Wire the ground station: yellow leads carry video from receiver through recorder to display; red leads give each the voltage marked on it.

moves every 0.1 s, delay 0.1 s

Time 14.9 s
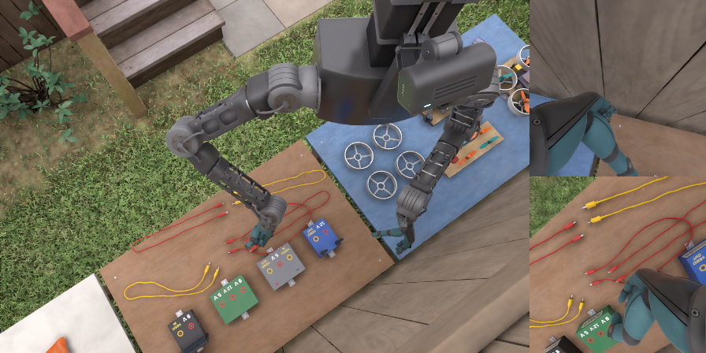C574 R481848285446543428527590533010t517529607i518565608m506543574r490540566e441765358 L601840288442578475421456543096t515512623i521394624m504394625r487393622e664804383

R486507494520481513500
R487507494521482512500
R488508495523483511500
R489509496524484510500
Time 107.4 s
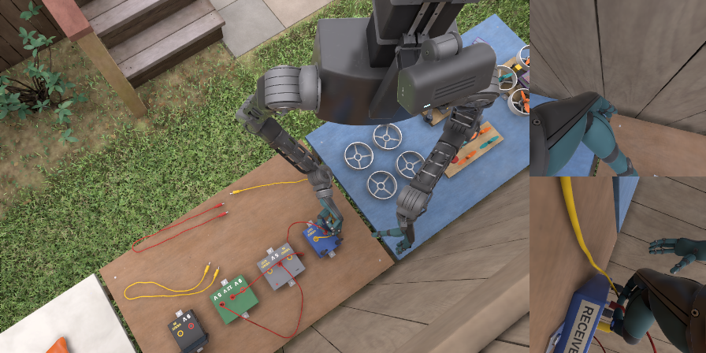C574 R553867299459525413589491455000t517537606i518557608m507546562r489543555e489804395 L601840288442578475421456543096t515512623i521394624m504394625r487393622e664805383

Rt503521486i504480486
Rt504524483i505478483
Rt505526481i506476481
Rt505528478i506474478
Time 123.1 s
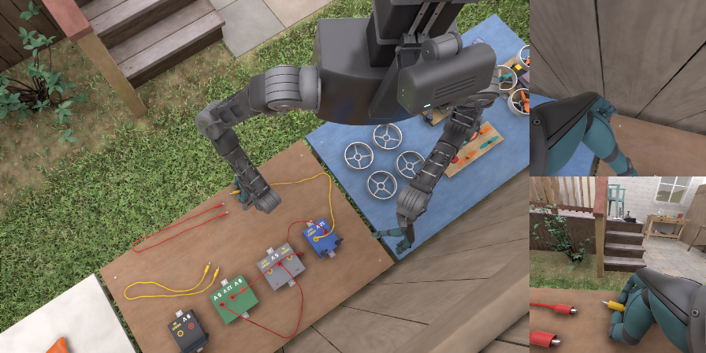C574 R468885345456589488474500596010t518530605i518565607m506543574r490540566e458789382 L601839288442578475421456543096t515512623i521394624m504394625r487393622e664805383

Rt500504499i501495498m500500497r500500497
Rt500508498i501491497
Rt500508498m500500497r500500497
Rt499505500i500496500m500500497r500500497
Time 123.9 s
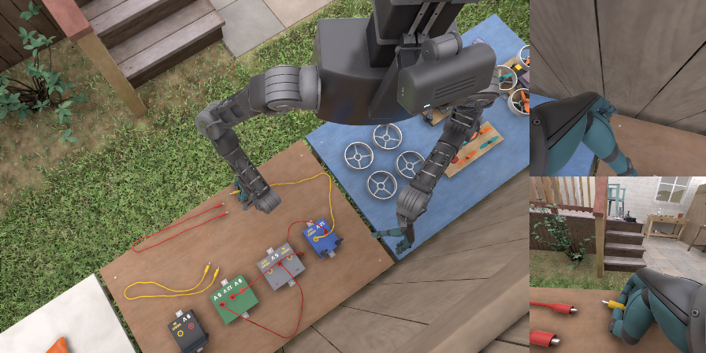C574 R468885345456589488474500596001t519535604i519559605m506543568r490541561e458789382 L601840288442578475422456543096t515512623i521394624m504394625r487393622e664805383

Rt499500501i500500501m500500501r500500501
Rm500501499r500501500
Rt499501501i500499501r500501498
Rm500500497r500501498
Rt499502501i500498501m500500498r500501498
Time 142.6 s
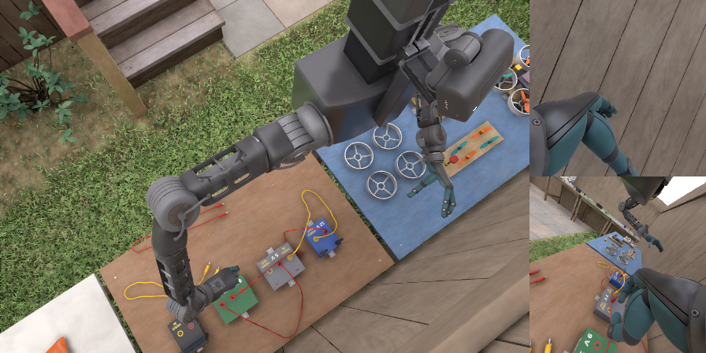C574 R464827260510599507585488551010t518529607i518565608m506544574r490540566e447715297 L627809315451539422429534562096t515512623i521394624m504394625r487393622e635787456

R467507504511524506500
R467508504511524506500
R468510504512524505500
R470512504512524504500
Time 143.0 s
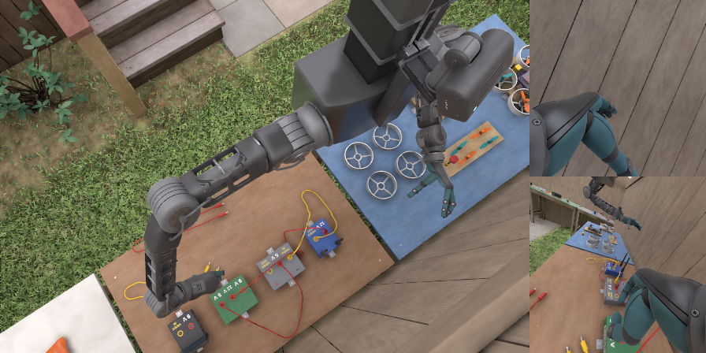C574 R450829262506598521598491515010t518529607i518565608m506544574r490540566e446719297 L627809315451539422429534562096t515512623i521394624m504394625r487393622e635787456

R471515505512523503500
R474518505512523503500
R479522505511520503500
R485524505509516502500
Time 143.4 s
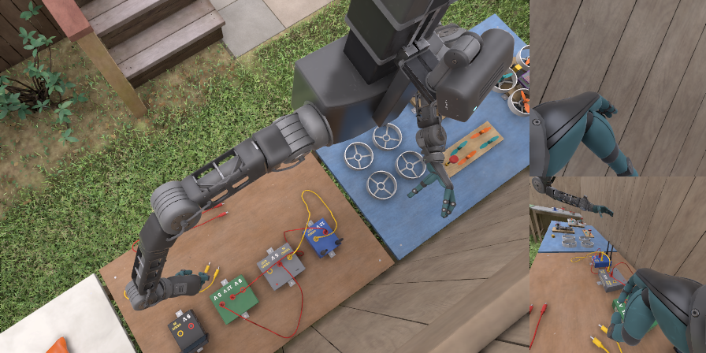C574 R438835264512593536598496479010t518529607i518565608m506544574r490540566e445730298 L627809315451539422429534562096t515512623i521394624m504394625r487393622e635787456

R492523504505510501500
R496521504502505500500
R499516502
R500511501
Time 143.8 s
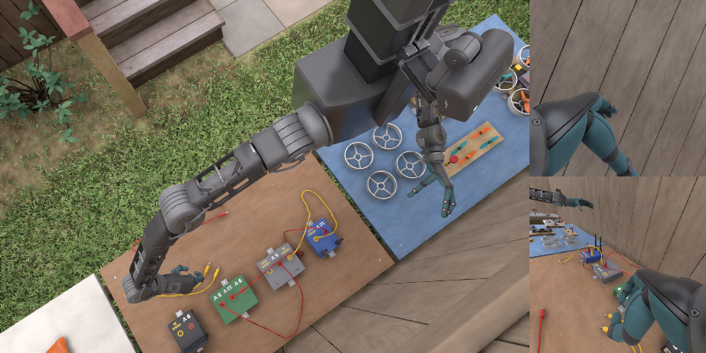C574 R434844267517589542593500463010t518529607i518565608m506544574r490540566e446744300 L628809315451539422429534562096t515512623i521394624m504394625r487393622e635787456

R500507500
R500504501
R500502501
R500501500
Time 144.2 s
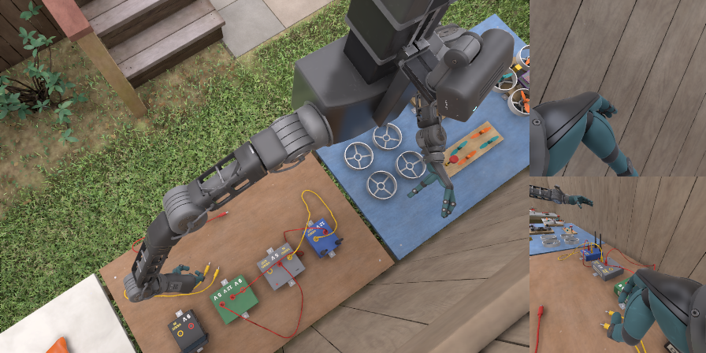C574 R434848267517589542593500463010t518529607i518565608m506544574r490540566e446748301 L627809315451539422429534562096t515512623i521394624m504394625r487393622e635787456

hold
hold
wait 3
R499500500
hold
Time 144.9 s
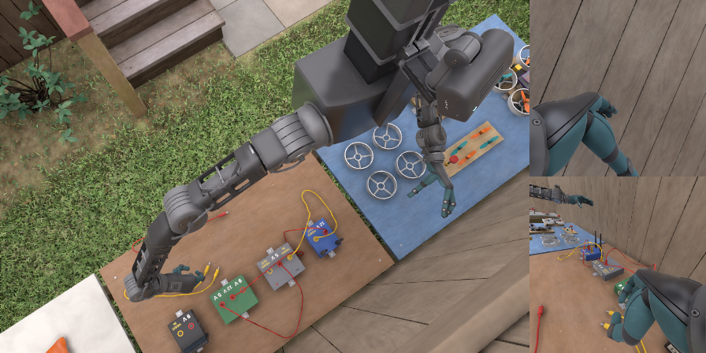C574 R434848267517589542593500463010t518529607i518565608m506544574r490540566e446748301 L627809315451539422429534562096t515512623i521394624m504394625r487393622e635787456

hold
hold
R500502499 L500502500
R500507500e500507500 L500507500e500507500
R500515500e499513500 L500515500e501516500
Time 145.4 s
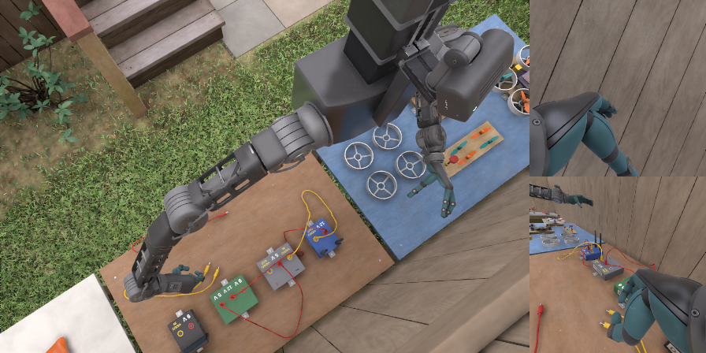C574 R433849267517589542593500463010t518529607i518565608m506544574r490540566e447749301 L627809315451539422429534562096t515512623i521394624m504394625r487393622e635787456

R500522500e500520500 L500522500e501522500
R500526500e502527500 L500526500e496524499
R500527500e502529500 L500527500e494523499
R500524500e501524500 L500524500e497522500
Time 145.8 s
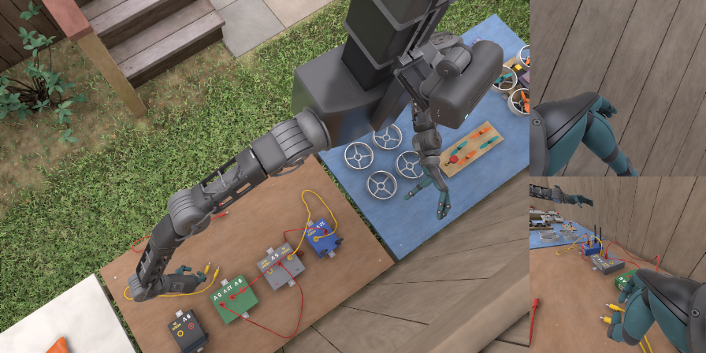C574 R433859267517589542593500463010t518529607i518565608m506544574r490540566e447758301 L627819315451539422429534561096t515512623i521394624m504394625r487393622e634795456

R500521500e500521500 L500522500e500521500
R500521500e500520500 L500521500e500521500
R500521500e500521500 L500521500e501521500
R500520500e499520500 L500520500e501521500
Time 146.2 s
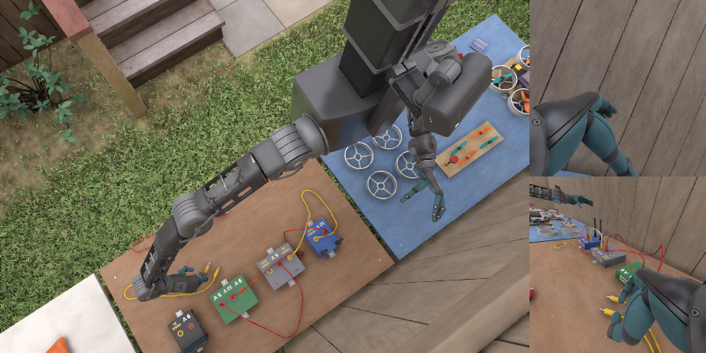C574 R433868267517589542593500463010t518529607i518565608m506544574r490540566e447768301 L627829315451539422429534562096t515512623i521394624m504394625r487393622e633805456

R500518500e498516500 L500517500e504520501
R499512500e497509500 L500512500e508516501
hold
hold
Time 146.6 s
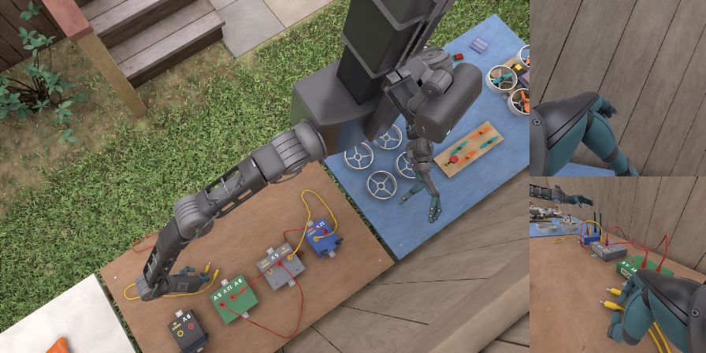C574 R433875267517589542593500463010t518529607i518565608m506544574r490540566e447775301 L628835315451539422429534562096t515512623i521394624m504394625r487393622e635813456

hold
hold
hold
R505503501 L500500500
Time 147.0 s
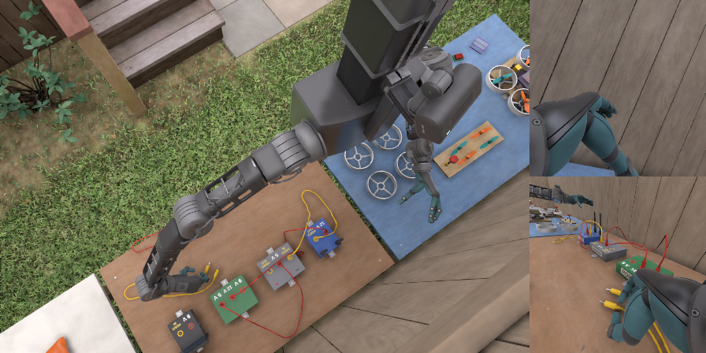C574 R433874267517589542593500463010t518529607i518565608m506544574r490540566e446775301 L628835315451539422429534562096t515512623i521394624m504394625r487393622e635813456

R509505503
R512509504
R513512504
R512514503500501501500
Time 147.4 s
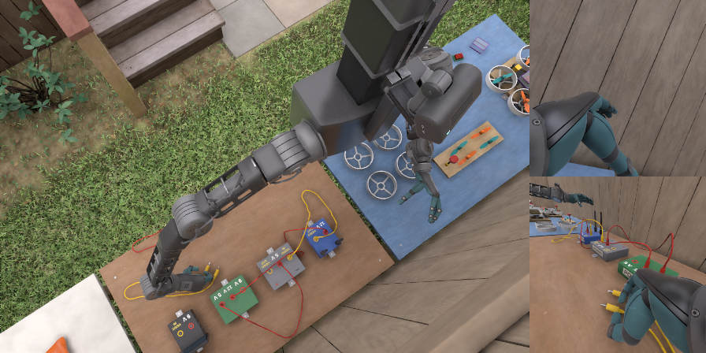C574 R437877268517589542593500463010t518529607i518565608m506544574r490540566e446773301 L627835315451539422429534562096t515512623i521394624m504394625r487393622e635813456

R509515502
R504514501
R502511500
R501508500
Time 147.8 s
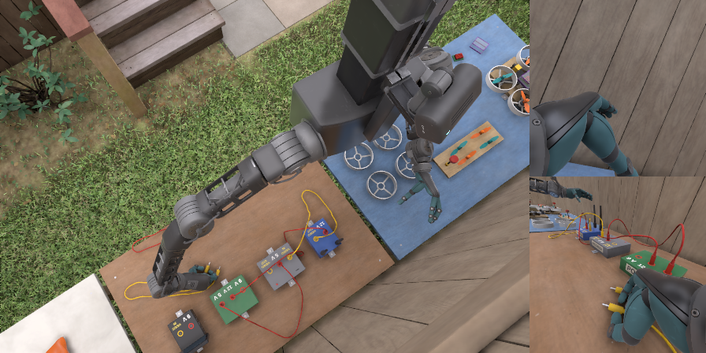C574 R440883269517589542593500462010t518529607i518564607m506544574r490540566e447776301 L627835315451539422429534562096t515512623i521394624m504394625r487393622e635813456

R500505500
R500504500
hold
Rt498500500i499500501
hold
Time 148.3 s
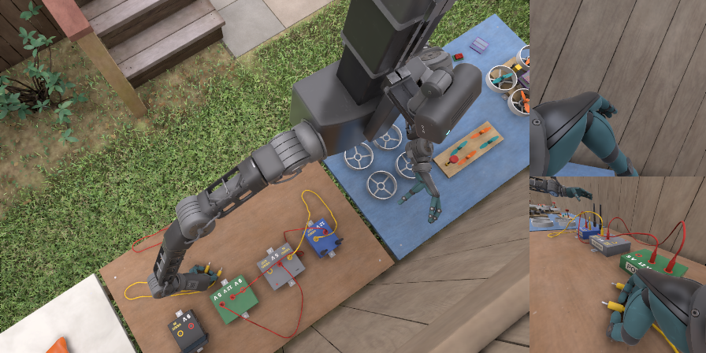C574 R440884269517589542593500462010t519530606i518564607m506544574r490540566e447779301 L627835315451539422429534562096t515512623i521394624m504394625r487393622e635813456

Rt497499501i499501502
hold
hold
Rt498504500i500496501
Rt499504500
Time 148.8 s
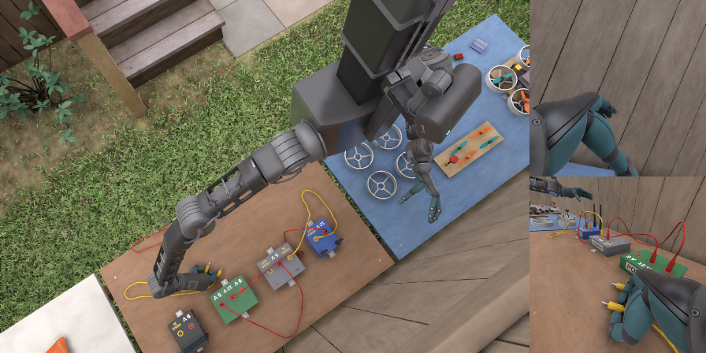C574 R440884269517589542593500462009t519530606i518564607m506544574r490540566e447779301 L627835315451539422429534562096t515512623i521394624m504394625r487393622e635813456

R500504501t499504500
Rt499503501i500496501
Ri500496501
Rt499498501i500496501
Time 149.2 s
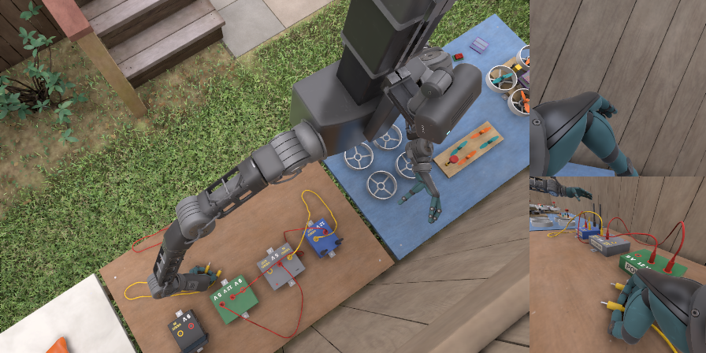C574 R440884268517589542593500462003t519533606i518560607m506544574r490540566e447779301 L627835315451539422429534561096t515512623i521394624m504394625r487393622e635813456

Rt499498500i500500501
Rt499501499i500499499m500500499r500500499
Rt499503498i500499499m500500497r500500497
Rt499504499i500498500
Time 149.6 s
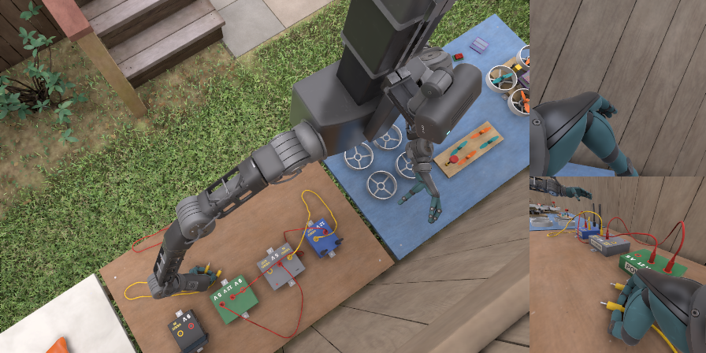C574 R440884268517589542593500462003t519533606i519558607m506544574r490540565e448779301 L627835315451539422429534561096t515512623i521394624m504394625r487393622e635813456

Rm500500497r500500497
Rm500500497r500500497
hold
Ri500497500m500500497r500500497
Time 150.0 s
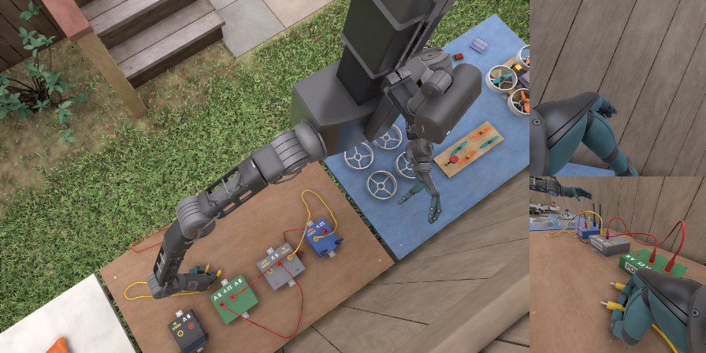C574 R440884268517589542593500462002t519534605i519558607m507544570r490540561e448779301 L627835315451539422429534562096t515512623i521394624m504394625r487393622e635813456

hold
Rm500500497r500501498
R501502502t500510495i501491496
R501498502t502519489i504483490r500502500
R500493502t504527481i506477482r500501499
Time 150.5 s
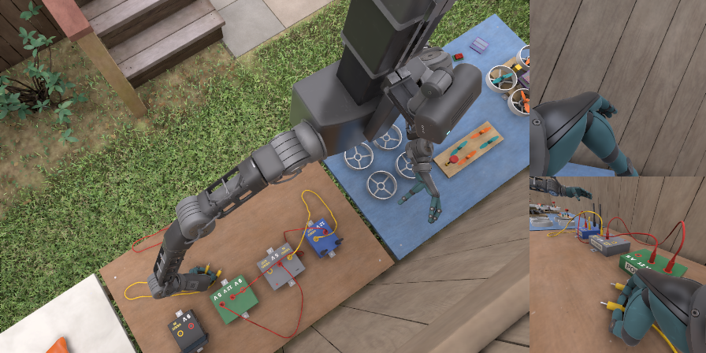C574 R440884269517589542593500462000t518535605i519557607m507544566r490541558e447779301 L627835315451539422429534562096t515512623i521394624m504394625r487393622e635813456

R499487500t503525483i505478483m500501498r500501498
R497481498498500500500t503522486i505479486m500500497
R497476497495500500500t502517490i504483489m500500497r500501498
R495473496491501500500t501513493i503486492m500501497r500501498
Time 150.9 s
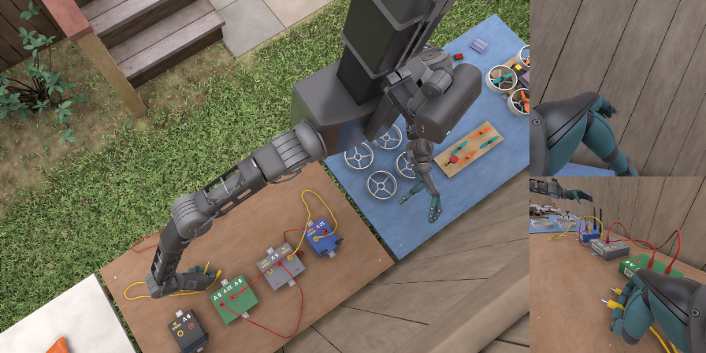C574 R440878268517590540593500462000t519537605i519557607m507544563r490542557e446772301 L628835315451539422429534562096t515512623i521394624m504394625r487393622e635813456

R493471494486502501500t501512494i503487493
R490471490481502502500m500501500
R488472486478503503500
R486475484476503504500
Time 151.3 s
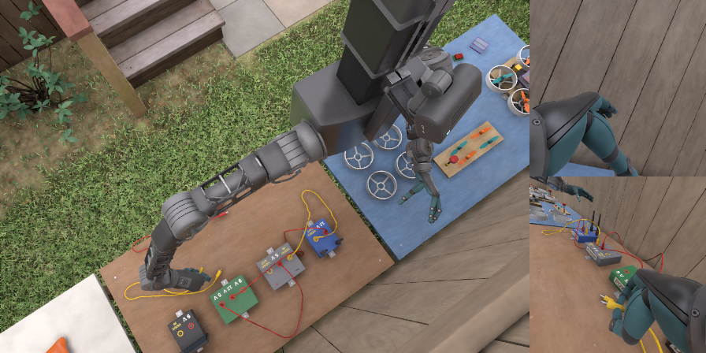C574 R437867265515596522592494461000t519536606i518557608m507545561r490543555e445754298 L627835315451539422429534562096t515512623i521394624m504394625r487393622e635813456

R484479483474503505500
R483483481474503507500
R483486480474503508500
R484488479475503510500
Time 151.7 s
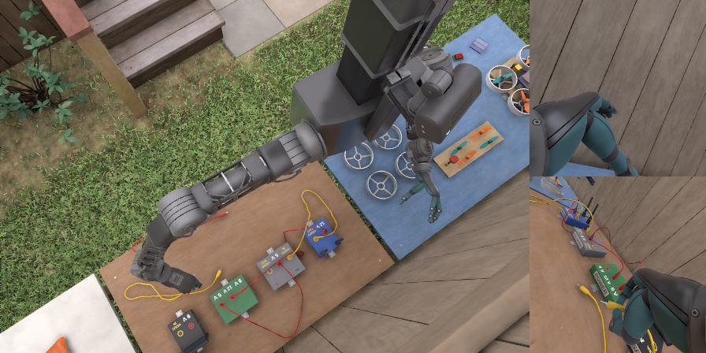C574 R429857255506598480591487461000t519536606i518557608m507546562r490543555e446742298 L627835315451539422429534562096t515512623i521394624m504394625r487393622e635813456

R484491478475504511500
R484493477476504512500
R485496476477504513500t501514492i503486491r500500501
R486498474477505514500t501513493i503487492
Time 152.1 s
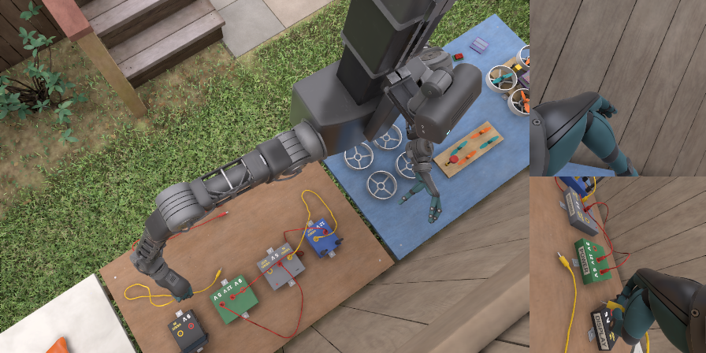C574 R422853244488584447591487460000t519536606i518557608m507546562r490543555e445740301 L627835315451539422429534562096t515512623i521394624m504394625r487393622e635813456

R488501472478506515500t501514492i503486491
R491503469480506515500t502517490i504483489
R494506465481506515500t502520487i504481486
R498509463484506513500t502522485i505479484
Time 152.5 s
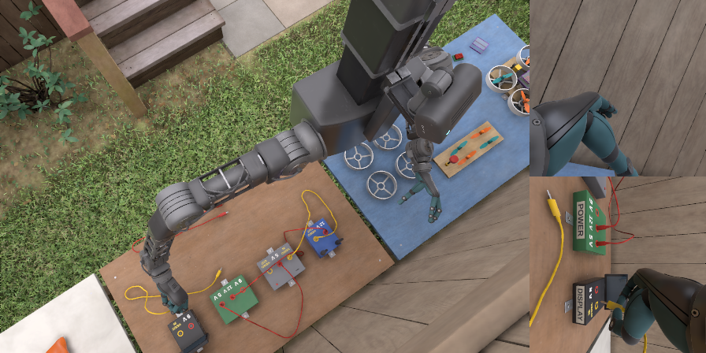C574 R416852230467560427589494455000t519536606i519557608m507546562r490543556e444745302 L627835315451539422429534562096t515512623i521394624m504394625r487393622e635813456

R503511464490504509500t503524483i506477481
R506511469495502505500t503527480i506475478
R506509476i506475479
R505507483t503525482i506476480
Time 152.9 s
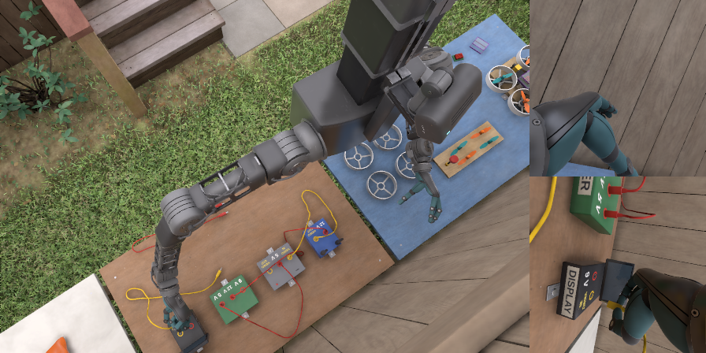C574 R416856216457545422587498451000t519537606i518557608m507546562r490543556e444755301 L628835315451539422429534562096t515512623i521394624m504394625r487393622e635813456

R504505488t502521486i505479484m500500499r500501499
R503504492t502517489i504482487m500501498r500501498
R501502495t501513493i503486491
R501501497t501512493i503487491m500499500
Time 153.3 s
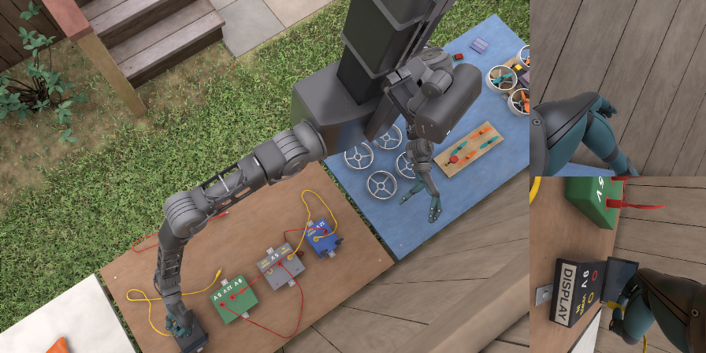C574 R418858211457545422587498451000t519536606i519557608m507546561r490544555e444760300 L628835315451539422429534562096t515512623i521394624m504394625r487393622e635813456

Rm500499501r500500501
hold
R500500500
hold
hold
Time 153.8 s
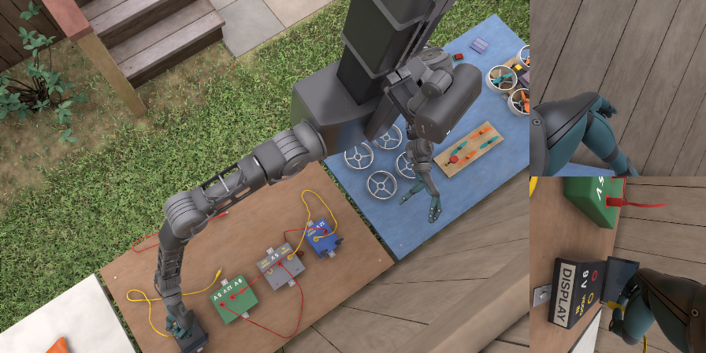C574 R418858211457545422587498451000t519536606i519557607m507545561r490544555e444760300 L628835315451539422429534562096t515512623i521394624m504394625r487393622e635813456

R500502499499500501500
R501505499498500502500
R501506500497500503500
R501506500497500503500
R501507499497500502500
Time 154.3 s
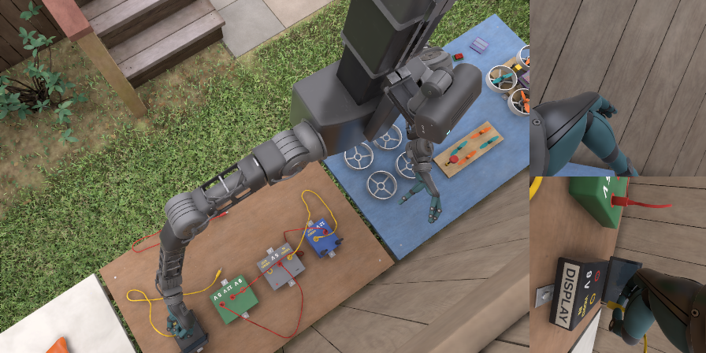C574 R418860211456542421587499451000t519536606i519557607m507545561r490544555e445762299 L628835315451539422429534562096t515512623i521394624m504394625r487393622e635813456

R501506499497500502500
R501504500498500502500
R500503500
R500502500
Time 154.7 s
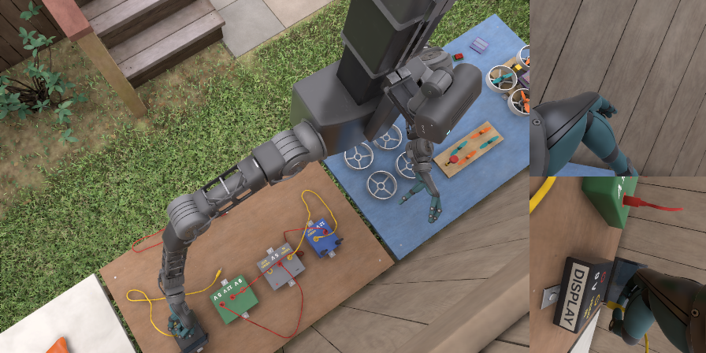C574 R419862210455538419587499451000t519536606i519557607m507545561r490544555e445766299 L628835315451539422429534562096t515512623i521394624m504394625r487393622e635813456

hold
hold
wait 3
R500501500
R500502500
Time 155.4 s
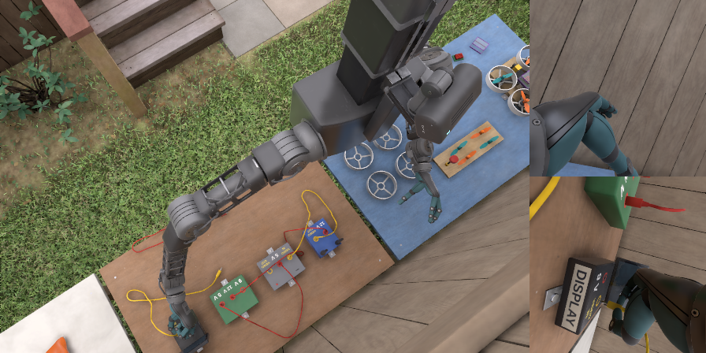C574 R419863210455537419587500451000t519536606i519557607m507545561r490544555e446766299 L628835315451539422429534562096t515512623i521394624m504394625r487393622e635813456

R500503500
R500503500
R500504500
R500504500
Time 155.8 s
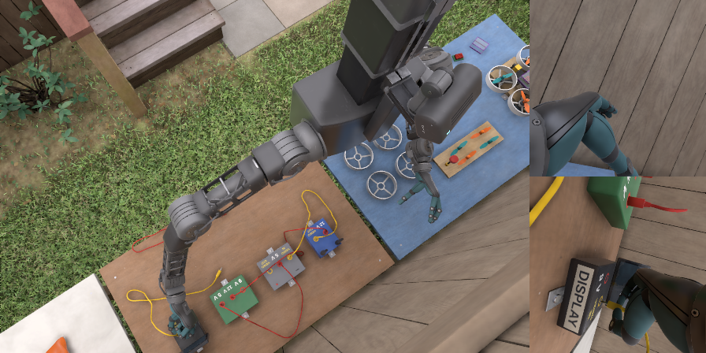C574 R419864210455537419587500451000t519536606i519557607m507545561r490544555e446767299 L628835315451539422429534562096t515512623i521394624m504394625r487393622e635813456

R500503500
hold
Rt501512494m500500501r500499500
hold
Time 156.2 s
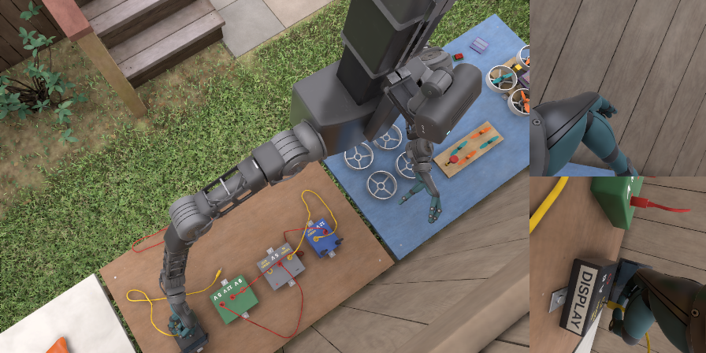C574 R418865210455537419587500451000t519536606i519557607m507545561r490544555e446769299 L627835315451539422429534562096t515512623i521394624m504394625r487393622e635813456

hold
Rt502515492i504484489
Rt502518490i504482487
Rt502521488i505480485
Rt503523485i506478482
Rt504526481i507475478
R500502500t503524484i506477480
R500503500t502520488i505479484
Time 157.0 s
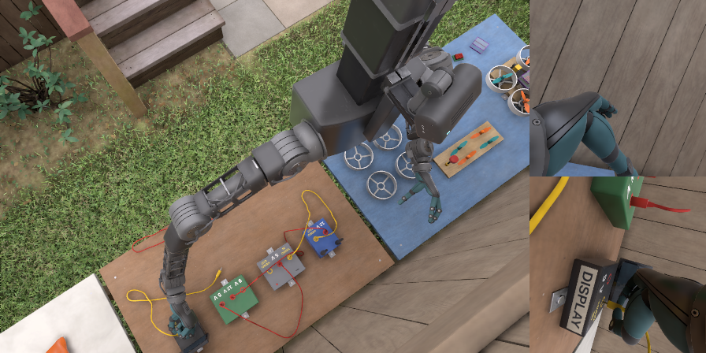C574 R418865210454537419587500451000t519536606i519557607m507545562r490543555e446769299 L627835315451539422429534562096t515512623i521394624m504394625r487393622e635813456

R500504501t502516491i504483487m500500499r500501499
R501505502i504483488
R501506502t502519489i504481485
R501508502t503522487i506479483m500500501r500500501
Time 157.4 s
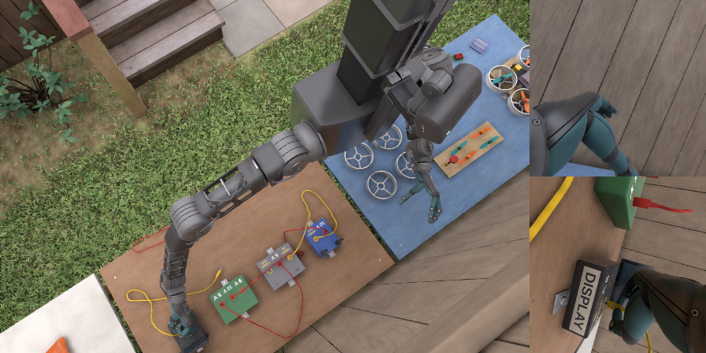C574 R418866210454537419587499451000t519536606i519557608m507545561r490544555e446770299 L627835315451539422429534561096t515512623i521394624m504394625r487393622e635813456

R502509503t503524484i506477480
R502509504t504526482i506475478r500499501
R502509504i507475478
R502509504
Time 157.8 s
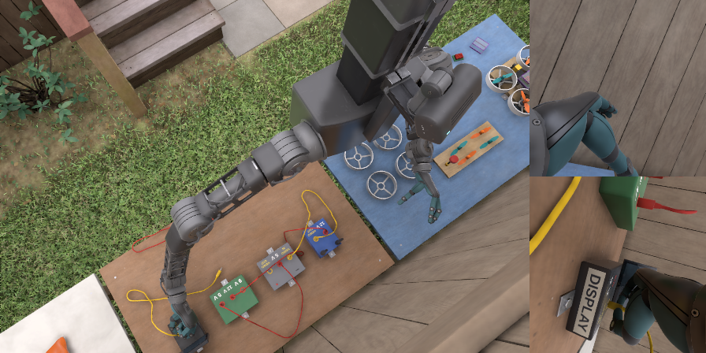C574 R418867210454537419587499451000t518537606i519557607m507545562r490543556e447771299 L627835315451539422429534561096t515512623i521394624m504394625r487393622e635813456

hold
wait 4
R502505503
R501503502
R501501501
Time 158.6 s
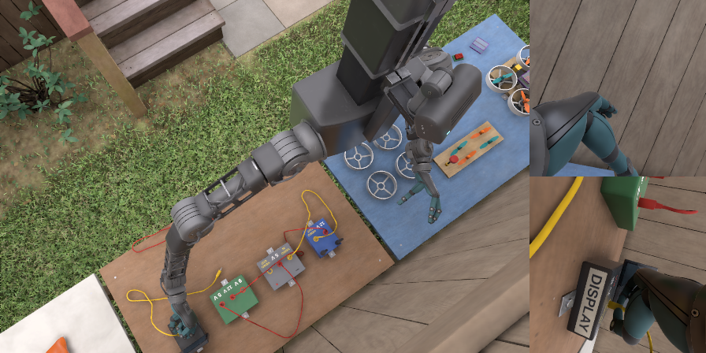C574 R418868210454537419587499451000t518537606i518557608m507545562r490543556e447772299 L627835315451539422429534561096t515512623i521394624m504394625r487393622e635813456

R500499500
hold
Rt504524484i506476479
R500499500t504520488i506479483m500500499r500501499
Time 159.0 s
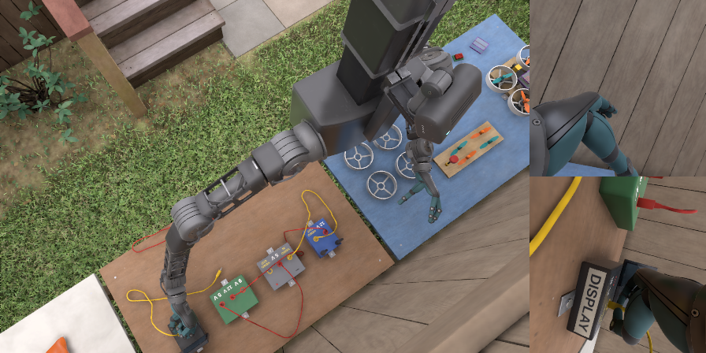C574 R418867210455538419587500451000t518537606i519557608m507545562r490543556e447772299 L628835315451539422429534562096t515512623i521394624m504394625r487393622e635813456

Rt503516491i504482486m500501498r500501498
R500499500t502512494i503486490
Rt501511495
Rm500499501r500500501
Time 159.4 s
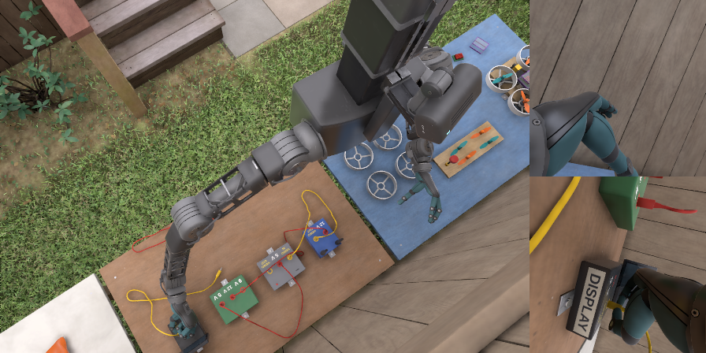C574 R418867210454537419587500451000t519536606i519557608m507546561r490544554e447771299 L627835315451539422429534562096t515512623i521394624m504394625r487393622e635813456

hold
R499500500t501509496i502489493
Rt500503499i500496498m500501500r500500499
Rt500499500i500501500m500501499
Rt500497500i500503500
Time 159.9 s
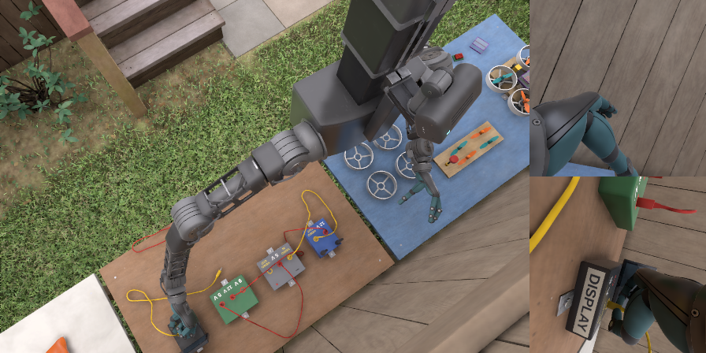C574 R418867210455537419587499451002t519535606i519557608m507546561r490544554e447771299 L628835315451539422429534562096t515512623i521394624m504394625r487393622e635813456

Rt500495500i500505500
Rt499493501i499507499m500499505r500498505
Rt499496500m500496508r500497507
Rt499499500i499503500m500499507r500499507
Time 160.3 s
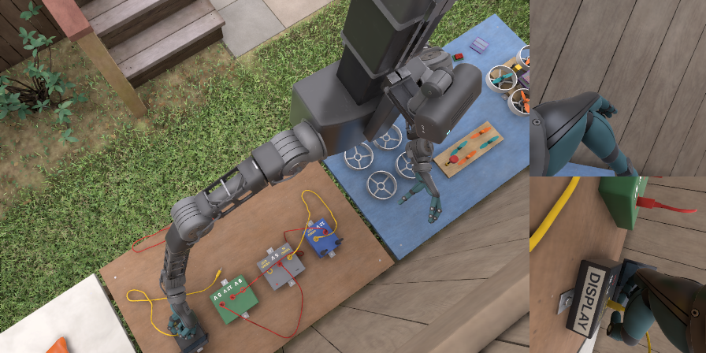C574 R418867210454537419587500451011t519529607i518564607m507545563r490542557e447771299 L627835315451539422429534562096t515512623i521394624m504394625r487393622e635813456

Ri499500501m500500506r500499506
Rm500500506r500499505
Rr500499504
R501500503
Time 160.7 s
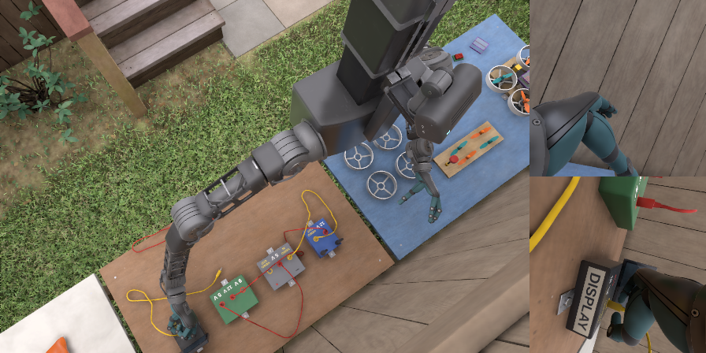C574 R418867210454537419587500451010t518529607i517565608m507544571r490541564e447771299 L628835315451539422429534562096t515512623i521394624m504394625r487393622e635813456

R502499506
R502498511
R504497516
R506495524
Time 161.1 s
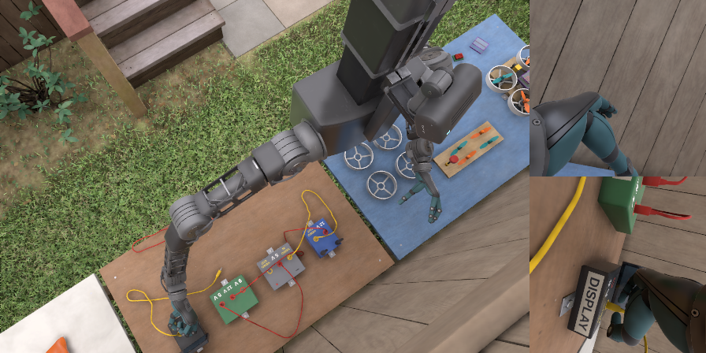C574 R419867214454537419587500451010t518529607i517565608m507543574r490540566e446769299 L627835315451539422429534562096t515512623i521394624m504394625r487393622e635813456

R508493531501501499500
R510491536503503494500
R511489538506505487500
R511489535508508482500
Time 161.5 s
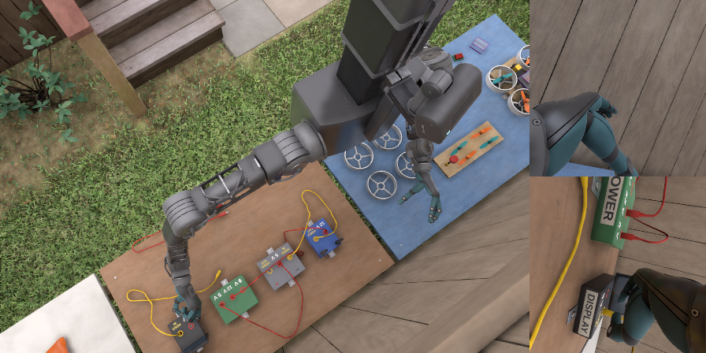C574 R423864227454543422585496448010t518529607i517565608m507543574r490540566e444760300 L628835315451539422429534562096t515512623i521394624m504394625r487393622e635813456

R510490530509510479500
R510492526509511477500
R510493524510511477500
R509494522510512477500
